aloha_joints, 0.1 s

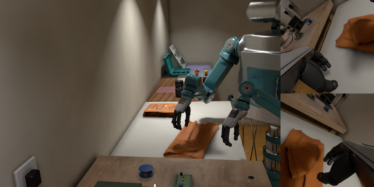R joints 31 21 -27 113 18 -89 23, 506 -157 91, 0 0 -100, 98 19 0, 33, tips 15 23 124, 21 71 125, 4 71 125. L joints 38 17 -52 118 9 -108 62, 432 81 77, -11 -1 -99, -98 -15 11, 39, tips 15 -20 124, 21 -73 125, 4 -74 125. Torso joints 312. Base. Camera 1317 905 609, -47 -85 -25, -86 50 -7
[0.665, 0.304, -0.909, 2.053, 0.154, -1.880, 1.090, 0.40, 0.015, -0.020, 0.124, 0.021, -0.073, 0.125, 0.004, -0.074, 0.125, 0.539, 0.361, -0.473, 1.972, 0.309, -1.545, 0.404, 0.35, 0.015, 0.023, 0.124, 0.021, 0.071, 0.125, 0.004, 0.071, 0.125, 0.312, 0.000, 0.000, 0.000]

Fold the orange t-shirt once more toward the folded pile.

[0.710, 0.242, -0.909, 1.943, 0.112, -1.855, 1.112, 0.27, 0.015, -0.027, 0.123, 0.021, -0.069, 0.125, 0.004, -0.072, 0.124, 0.628, 0.347, -0.489, 1.823, 0.403, -1.453, 0.271, 0.35, 0.016, 0.023, 0.124, 0.021, 0.071, 0.125, 0.004, 0.071, 0.125, 0.312, 0.000, 0.000, 0.000]
